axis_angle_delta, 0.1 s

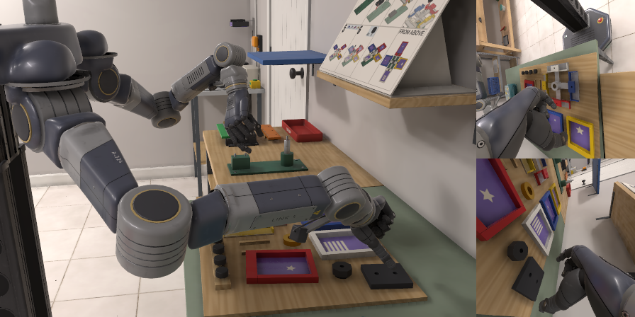R 662 -234 75, 61 -5 -79, 19 98 8, 59, tips 15 -4 124, 15 97 125, 6 43 74, -10 40 66, -22 39 59. L 483 202 179, 60 -1 -80, 59 68 43, 34, tips 15 -13 124, 15 -80 125, 6 -43 74, -10 -40 66, -22 -39 60. Base. Camera 282 -987 517, 13 94 -31, 99 -14 -2

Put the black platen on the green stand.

right position: 0.2 -0.5 -1.4; rotation: -0.72 0.00 0.69 5.0; thumb: 0.0 0.0 0.0; index: 0.0 0.0 0.0; middle: 0.0 0.0 0.0; ring: 0.0 0.0 0.0; little: 0.0 0.0 0.0
left position: 0.0 0.0 0.0; gripper: 3.4; thumb: 0.0 0.0 0.0; index: 0.0 0.0 0.0; middle: 0.0 0.0 0.0; ring: 0.0 0.0 -0.1; little: 0.0 0.0 0.0
